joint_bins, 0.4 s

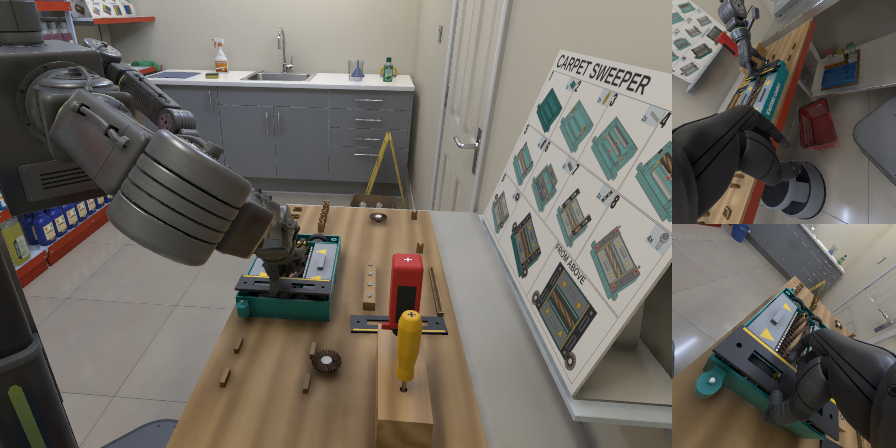R joints 87 93 -128 134 55 -24 8, 321 -271 71, -1 1 -100, 72 69 0, 26, tips 13 13 91, 13 67 92, 5 38 53, -9 36 47, -19 35 42. L joints 95 56 -123 130 89 -31 -26, 338 107 113, -1 0 -100, 0 100 0, 12, tips 13 -22 104, 13 -57 105, 5 -37 63, -8 -34 55, -18 -33 50. Torso joints 817. Base. Camera -52 -872 548, 59 68 -44, 76 -65 1

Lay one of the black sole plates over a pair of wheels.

124 122 124 123 113 135 142 35 128 128 128 128 128 128 128 128 128 128 128 128 128 128 128 128 128 128 128 128 128 128 36 128 128 128 128 128 128 128 128 128 128 128 128 128 128 128 128 128 128 128
